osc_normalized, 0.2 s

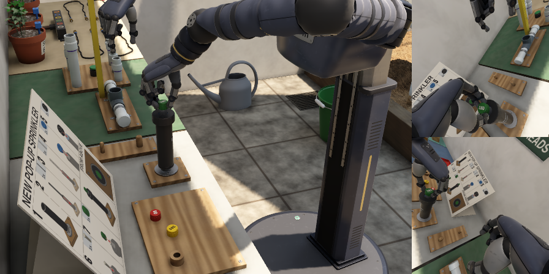R 527 -206 1056, 0 0 -100, 87 50 0, 40, tips 15 9 125, 15 84 125, 7 44 74, -10 40 66, -21 39 59. L 508 19 985, 0 1 -100, -80 60 1, 16, tips 14 -31 124, 24 -62 126, 6 -61 125, -10 -41 58, -21 -40 53. Base. Camera 880 1049 1546, -36 -78 -52, -90 43 -1

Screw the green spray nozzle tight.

[0.000, 0.000, 0.000, 0.000, 0.000, 0.000, 0.17, 0.000, 0.000, 0.000, 0.000, 0.000, 0.000, 0.000, 0.000, 0.000, 0.000, 0.000, 0.000, 0.000, 0.000, 0.000, -0.002, 0.000, 0.001, -0.005, 0.003, -0.394, 0.99, 0.000, 0.000, 0.000, 0.000, 0.000, 0.000, 0.000, 0.000, 0.000, 0.001, -0.004, -0.009, 0.000, 0.000, 0.000, 0.000, 0.000, 0.000]
